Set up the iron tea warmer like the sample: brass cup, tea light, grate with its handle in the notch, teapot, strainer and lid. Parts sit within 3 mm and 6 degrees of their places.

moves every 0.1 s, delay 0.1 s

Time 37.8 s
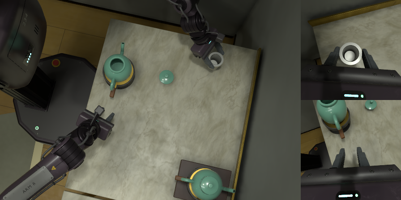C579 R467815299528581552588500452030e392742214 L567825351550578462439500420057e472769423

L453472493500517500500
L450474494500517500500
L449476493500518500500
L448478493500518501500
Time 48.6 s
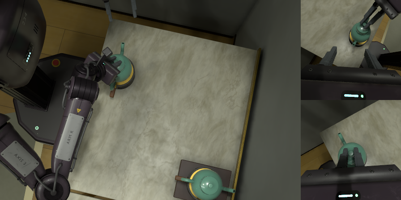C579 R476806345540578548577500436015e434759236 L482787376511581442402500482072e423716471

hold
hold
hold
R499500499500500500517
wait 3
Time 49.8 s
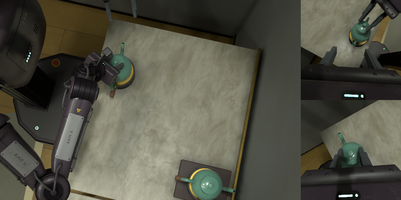C579 R476806344540578548577500436039e434759236 L482787376511581442402500482072e423716471

R493472476
R491471464
R489475458
R490481462
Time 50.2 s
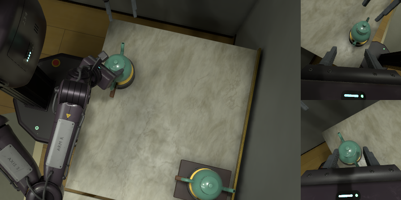C579 R474795338540578548577500436062e430751229 L482787376511581442402500482072e423716471

R493487472
R496493484
R498498494
L499500500
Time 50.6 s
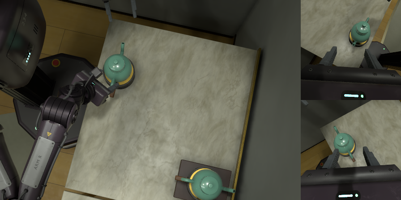C579 R471787323540578548577500436062e417745220 L482787376511581442402500482072e422716471

hold
hold
hold
hold
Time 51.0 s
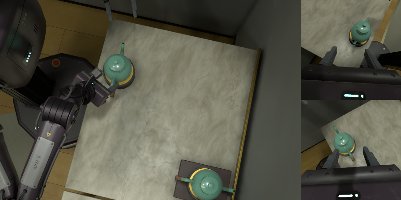C579 R471787323540578548577500436062e417745220 L482787376511581442402500482072e423716471

R498500499
hold
hold
hold
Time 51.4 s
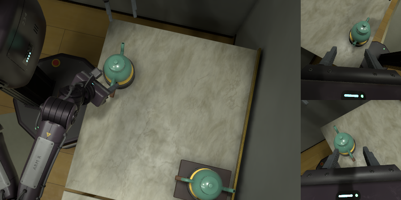C579 R471787323540578548577500436062e417745220 L482787376511581442402500482072e423716471

done
